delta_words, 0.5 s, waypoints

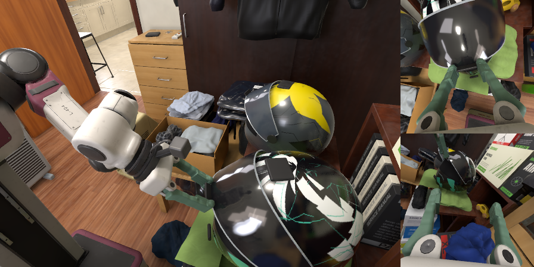R -128 364 -90, 68 3 73, 70 -31 -64, 100. L -20 351 265, 71 70 0, -1 0 -100, 39. Camera 577, -5 62 79, 100 8 0

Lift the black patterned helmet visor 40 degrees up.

R right 0 L right 1 up 1 tipaway 0 open 40
